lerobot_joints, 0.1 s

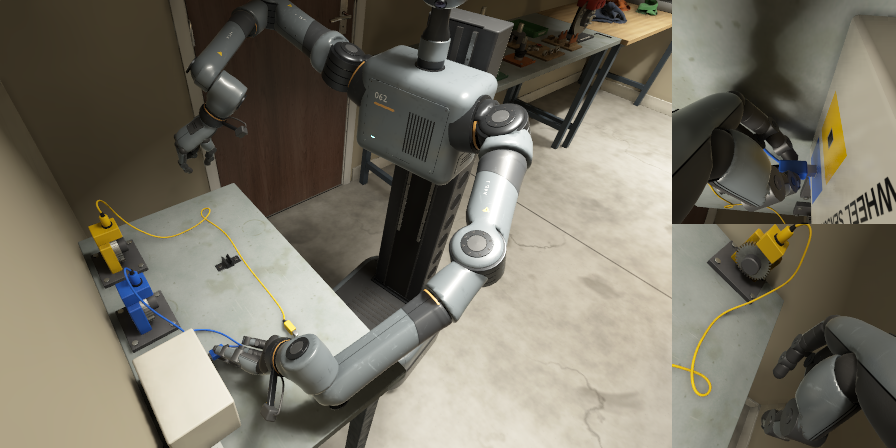R joints 95 115 -100 125 -116 67 -128, 449 -403 150, -12 -25 -96, 94 -33 -3, 19, tips 16 21 124, 26 71 125, 6 43 75, -13 40 67. L joints 64 36 -81 44 -31 54 -66, 711 22 48, 42 -91 -7, 38 11 92, 0, tips 16 -35 123, 25 -59 125, 6 -45 64, -14 -43 57. Torso joints 599. Base. Camera 881 416 769, -57 -45 -69, -65 75 5
{"right_j1.pos": 95.2, "right_j2.pos": 114.6, "right_j3.pos": -100.0, "right_j4.pos": 125.4, "right_j5.pos": -116.4, "right_j6.pos": 66.5, "right_j7.pos": -128.0, "right_grip.pos": 20, "right_thumb_x.pos": 16.4, "right_thumb_y.pos": 21.3, "right_thumb_z.pos": 123.6, "right_index_x.pos": 25.7, "right_index_y.pos": 71.0, "right_index_z.pos": 125.0, "right_middle_x.pos": 5.6, "right_middle_y.pos": 43.5, "right_middle_z.pos": 74.6, "right_ring_x.pos": -13.1, "right_ring_y.pos": 40.2, "right_ring_z.pos": 66.7, "left_j1.pos": 63.9, "left_j2.pos": 35.7, "left_j3.pos": -81.0, "left_j4.pos": 43.9, "left_j5.pos": -30.6, "left_j6.pos": 54.4, "left_j7.pos": -65.5, "left_grip.pos": 0, "left_thumb_x.pos": 16.5, "left_thumb_y.pos": -35.5, "left_thumb_z.pos": 123.1, "left_index_x.pos": 24.5, "left_index_y.pos": -58.7, "left_index_z.pos": 124.6, "left_middle_x.pos": 5.6, "left_middle_y.pos": -45.0, "left_middle_z.pos": 63.7, "left_ring_x.pos": -13.6, "left_ring_y.pos": -43.0, "left_ring_z.pos": 56.6, "t1.pos": 598.7, "forward.pos": 0.0, "left.pos": 0.0, "turn_left.pos": 0.0}

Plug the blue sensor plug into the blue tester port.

{"right_j1.pos": 95.1, "right_j2.pos": 114.4, "right_j3.pos": -100.1, "right_j4.pos": 125.2, "right_j5.pos": -116.4, "right_j6.pos": 66.5, "right_j7.pos": -128.0, "right_grip.pos": 21, "right_thumb_x.pos": 16.8, "right_thumb_y.pos": 21.2, "right_thumb_z.pos": 123.6, "right_index_x.pos": 26.2, "right_index_y.pos": 70.8, "right_index_z.pos": 125.0, "right_middle_x.pos": 5.6, "right_middle_y.pos": 43.4, "right_middle_z.pos": 74.7, "right_ring_x.pos": -13.3, "right_ring_y.pos": 40.3, "right_ring_z.pos": 65.9, "left_j1.pos": 64.5, "left_j2.pos": 33.6, "left_j3.pos": -81.2, "left_j4.pos": 40.1, "left_j5.pos": -30.0, "left_j6.pos": 55.6, "left_j7.pos": -66.2, "left_grip.pos": 0, "left_thumb_x.pos": 21.1, "left_thumb_y.pos": -53.0, "left_thumb_z.pos": 116.5, "left_index_x.pos": 22.5, "left_index_y.pos": -39.6, "left_index_z.pos": 116.5, "left_middle_x.pos": 5.6, "left_middle_y.pos": -45.1, "left_middle_z.pos": 63.6, "left_ring_x.pos": -13.5, "left_ring_y.pos": -43.0, "left_ring_z.pos": 56.6, "t1.pos": 598.8, "forward.pos": 0.0, "left.pos": 0.0, "turn_left.pos": 0.0}
